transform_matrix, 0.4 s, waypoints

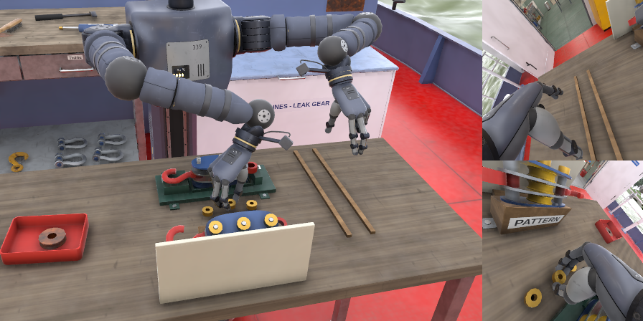R 529 -14 29, 0 0 -100, 43 -90 0, 19, tips 15 29 124, 24 63 126, 6 62 125, -10 41 57, -22 41 52. L 512 291 143, 2 0 -100, -99 -13 -2, 96, tips 16 12 123, 24 -106 124, 7 -106 126, -10 -40 66, -21 -39 60. Base. Camera 1387 -341 734, -78 32 -54, 35 93 4
right matrix: 0.903 0.430 0.004 0.529 0.430 -0.903 -0.003 -0.014 0.002 0.004 -1.000 0.029; gripper: 0.019; thumb: 0.015 0.029 0.124; index: 0.024 0.063 0.126; middle: 0.006 0.062 0.125; ring: -0.010 0.041 0.057; little: -0.022 0.041 0.052
left matrix: 0.135 -0.991 0.018 0.512 -0.991 -0.135 -0.001 0.291 0.004 -0.018 -1.000 0.143; gripper: 0.096; thumb: 0.016 0.012 0.123; index: 0.024 -0.106 0.124; middle: 0.007 -0.106 0.126; ring: -0.010 -0.040 0.066; little: -0.021 -0.039 0.060
base: 0.000 0.000 0.000

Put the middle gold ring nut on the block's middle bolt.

right matrix: 0.628 0.779 -0.005 0.515 0.779 -0.628 0.000 -0.012 -0.003 -0.004 -1.000 0.082; gripper: 0.004; thumb: 0.017 0.042 0.121; index: 0.023 0.055 0.124; middle: 0.006 0.058 0.123; ring: -0.010 0.043 0.056; little: -0.022 0.042 0.051
left matrix: 0.135 -0.991 0.018 0.511 -0.991 -0.135 -0.001 0.291 0.004 -0.018 -1.000 0.143; thumb: 0.015 0.012 0.123; little: -0.021 -0.039 0.059
base: 0.000 0.000 -0.001
